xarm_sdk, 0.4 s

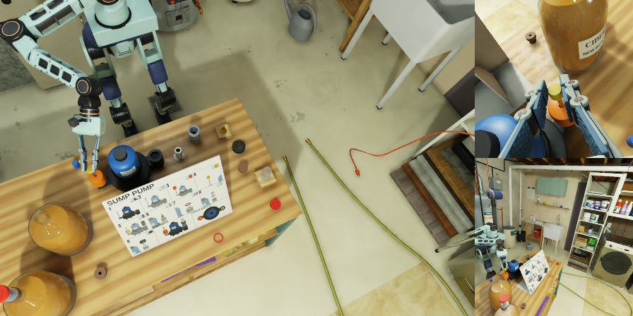R 610 -294 195, 69 -40 -61, -50 -86 -1, 21. Base. Camera 1235 -111 1388, -33 24 -91, 44 90 8
arm.set_servo_cartesian([610.3, -293.8, 195.0, -179.4, -52.7, -30.7])
arm.set_gripper_position(127)
base.move(0.0, 0.0, 0.0)

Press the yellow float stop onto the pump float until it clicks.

arm.set_servo_cartesian([610.3, -293.7, 188.7, -179.4, -52.7, -30.6])
arm.set_gripper_position(1)
base.move(0.0, 0.1, 0.0)
